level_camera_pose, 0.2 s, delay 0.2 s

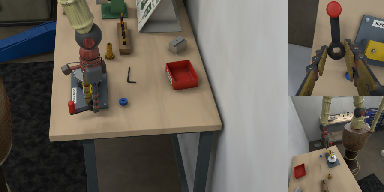R -163 1100 1214, 0 100 1, -37 -1 93, 36. Camera 1181, 1 66 75, 100 -1 0
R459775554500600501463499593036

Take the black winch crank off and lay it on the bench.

R459786552500600501490499599026
